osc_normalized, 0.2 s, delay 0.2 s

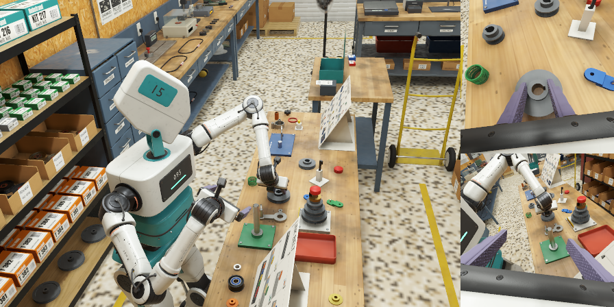R 384 -31 316, -15 86 -48, 93 -4 -37, 128. L 370 436 36, -7 64 -77, 100 10 -1, 43. Base. Camera 976 -1057 1203, -42 75 -51, 89 46 -7

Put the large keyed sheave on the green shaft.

[0.000, 0.000, 0.000, 0.000, 0.000, 0.000, -1.00, 0.000, -0.005, 0.092, 0.000, 0.000, 0.000, 0.48, 0.000, 0.000, 0.000]
